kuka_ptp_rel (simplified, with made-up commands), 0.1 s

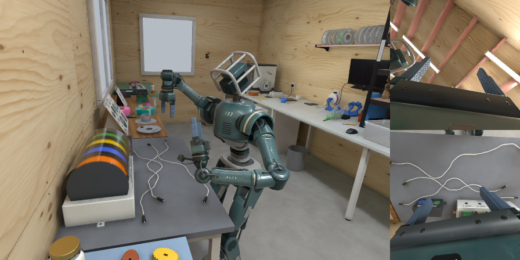R joints 136 38 -104 101 -52 98 -118, 388 -151 327, 0 0 -100, 0 100 0, 110. L joints 49 58 -52 95 44 79 13, 445 262 390, -9 -45 89, 61 68 41, 110. Torso joints 441. Base. Camera 916 1055 664, -48 -82 -31, -87 50 3

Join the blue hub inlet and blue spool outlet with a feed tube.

R: PTP_REL {A1 -0.07, A2 0.08, A3 -0.04, A4 0.18, A5 -0.08, A6 -0.13, A7 0.05}
L: PTP_REL {A1 1.92, A2 -0.47, A3 -4.72, A4 -1.48, A5 -4.83, A6 0.27, A7 -5.62}
SET_torso({t1 1.1})
